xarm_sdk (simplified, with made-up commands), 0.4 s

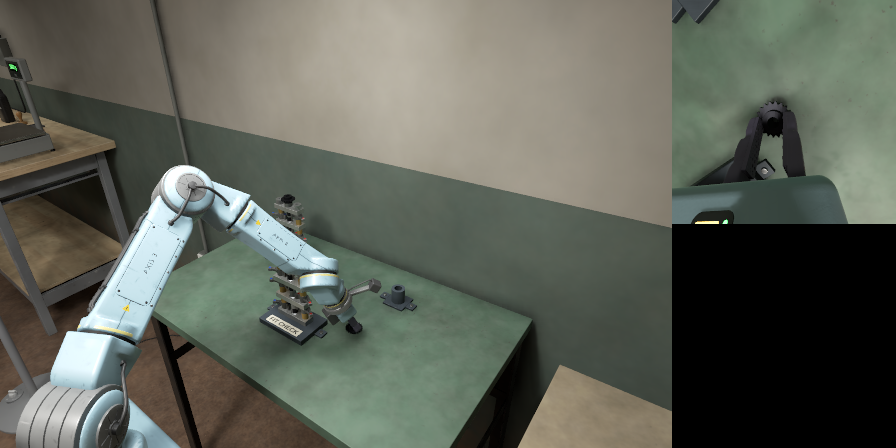R 638 -60 36, 39 -18 -90, -42 -91 -1, 24. Base. Camera -26 -592 767, 67 58 -47, 63 -77 -5
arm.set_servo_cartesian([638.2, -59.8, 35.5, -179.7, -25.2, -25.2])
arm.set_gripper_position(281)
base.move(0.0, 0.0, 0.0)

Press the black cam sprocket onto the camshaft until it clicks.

arm.set_servo_cartesian([636.9, -58.7, 117.6, -179.1, -25.3, -25.9])
arm.set_gripper_position(3)
base.move(0.1, 0.0, 0.0)
